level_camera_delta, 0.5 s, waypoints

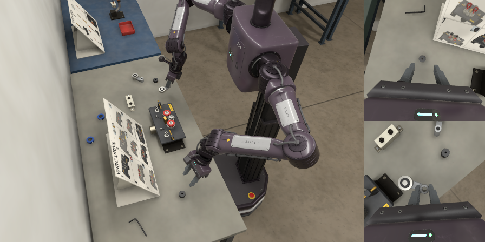R -79 1130 1199, -31 95 11, 29 -2 96, 22. L 27 1103 587, -39 90 -19, -44 0 90, 50. Base. Camera 1224, 0 77 63, 100 0 0

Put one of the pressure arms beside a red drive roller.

R480460420497447496478 L500500499 B500500500
